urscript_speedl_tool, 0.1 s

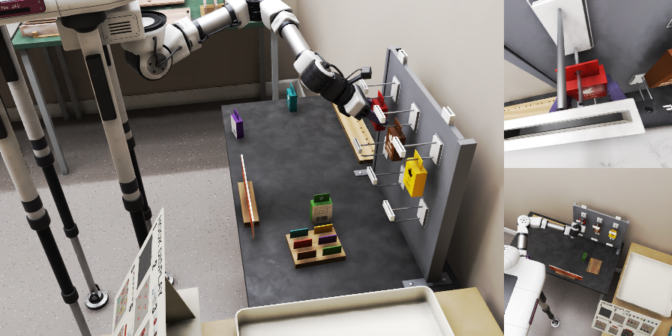R 309 774 1186, 79 61 10, 11 1 -99, 56. Base. Camera 1769, -3 62 78, 100 5 0

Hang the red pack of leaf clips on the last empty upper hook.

speedl(in_tool([0.000, 0.000, 0.000, 0.00, 0.00, 0.00]), a=5)
rq_move(69)
set_base([0.000, 0.000, 0.00])
